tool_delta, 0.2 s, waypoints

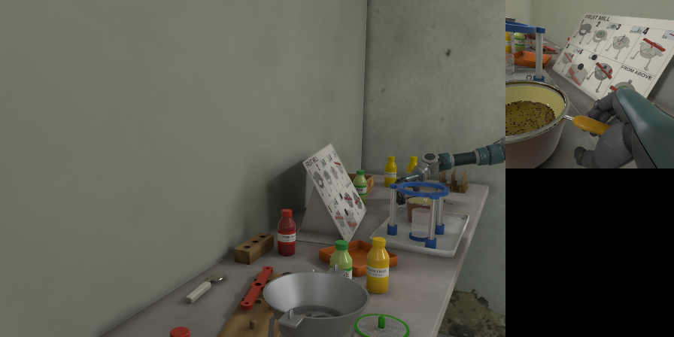R 566 495 1783, -18 81 -55, -92 -34 -20, 21, tips 15 21 124, 22 57 122, 5 57 121, -13 57 119, -27 59 108. Base. Camera 540, 0 20 98, 100 1 0

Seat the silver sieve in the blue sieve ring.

R500500500499499501490t500500500i499488494m500489493r501489494l504491496 B500499500
